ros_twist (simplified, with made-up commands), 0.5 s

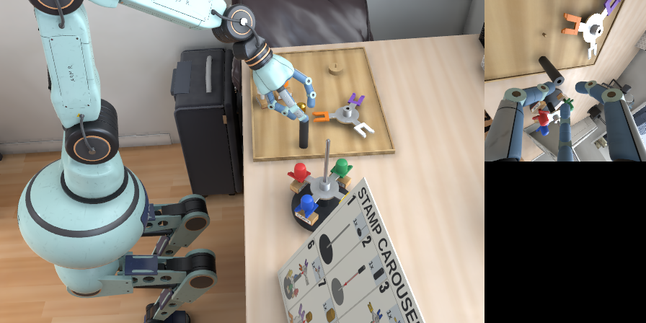R 470 -66 867, 51 -31 -80, 69 -42 59, 38, tips 0 -27 147, 23 13 147, -24 14 147. Base. Camera 252 -887 1644, 6 67 -74, 98 -17 -7

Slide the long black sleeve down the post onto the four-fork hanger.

twist: {linear: {x: 0.000, y: 0.007, z: -0.005}, angular: {x: -0.01, y: 0.00, z: 0.00}}
gripper: {position: 0.038}
thumb: {thumb_x: 0.000, thumb_y: 0.000, thumb_z: 0.000}
index: {index_x: 0.000, index_y: 0.000, index_z: 0.000}
middle: {middle_x: 0.000, middle_y: 0.000, middle_z: 0.000}
cmd_vel: {linear: {x: 0.000, y: 0.000}, angular: {z: 0.000}}
